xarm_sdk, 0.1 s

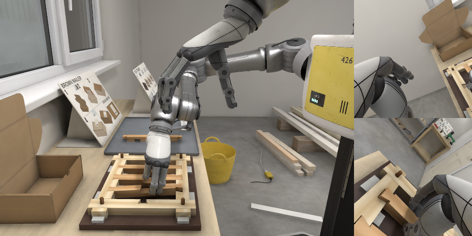R 662 21 47, 21 0 -98, 18 98 4, 19, tips 16 33 134, 25 69 134, 8 68 134, -11 46 60. L 603 203 331, 0 0 -100, -100 0 0, 104, tips 9 10 133, 25 -112 135, 6 -113 135, -11 -113 131. Base. Camera 743 645 448, -21 -93 -31, -98 22 1
right.set_servo_cartesian([661.9, 21.0, 47.3, 177.6, 11.7, 169.0])
right.set_gripper_position(153)
right.move_thumb(15.8, 33.5, 134.0)
right.move_index(25.0, 68.7, 134.3)
right.move_middle(7.6, 68.0, 133.8)
right.move_ring(-10.7, 46.2, 60.0)
left.set_servo_cartesian([603.1, 203.5, 330.5, 179.9, 0.0, -90.0])
left.set_gripper_position(850)
left.move_thumb(8.8, 9.9, 133.1)
left.move_index(24.9, -112.5, 134.8)
left.move_middle(6.5, -112.6, 135.3)
left.move_ring(-11.4, -113.2, 131.3)
base.move(0.0, 0.0, 0.0)

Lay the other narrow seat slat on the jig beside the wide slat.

right.set_servo_cartesian([659.5, 21.1, 46.3, 177.5, 11.7, 168.9])
right.set_gripper_position(29)
right.move_thumb(10.8, 56.6, 126.0)
right.move_index(24.0, 60.5, 131.9)
right.move_middle(6.6, 55.6, 128.5)
right.move_ring(-10.7, 46.0, 60.3)
left.set_servo_cartesian([602.8, 203.4, 330.5, 179.9, 0.1, -90.0])
base.move(0.2, 0.1, 0.0)
